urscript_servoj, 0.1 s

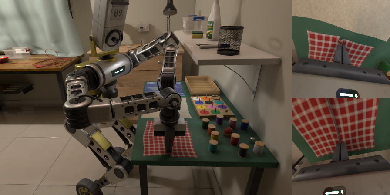R joints 91 46 -89 91 91 -91 -70, 489 -236 733, 1 0 -100, 90 43 1, 2. L joints 118 -4 -121 84 -55 64 7, 412 -63 733, 0 0 -100, 91 42 0, 2. Torso joints 174. Base. Camera 694 -776 1212, -44 80 -42, 88 47 -3
servoj([1.5939, 0.8093, -1.5598, 1.5907, 1.5817, -1.5955, -1.2300]) # right
rq_move(250) # right
servoj([2.0623, -0.0745, -2.1188, 1.4729, -0.9601, 1.1133, 0.1267]) # left
rq_move(250) # left
set_torso([0.174])
set_base([0.000, 0.000, 0.0000])

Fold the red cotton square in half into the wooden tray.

servoj([1.5933, 0.8083, -1.5594, 1.5872, 1.5865, -1.5998, -1.2324]) # right
rq_move(254) # right
servoj([2.0659, -0.0709, -2.1170, 1.4785, -0.9588, 1.1154, 0.1275]) # left
rq_move(253) # left
set_base([0.000, 0.000, -0.0003])
